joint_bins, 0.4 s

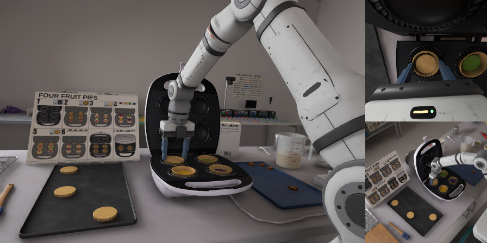R joints -8 34 95 0 47 6, 638 76 88, 7 0 -100, 3 -100 0, 65. Torso joints 531. Base. Camera -102 352 327, 92 -37 -15, -36 -93 7

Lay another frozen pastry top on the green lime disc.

127 125 128 128 131 129 155 128 128 128 128
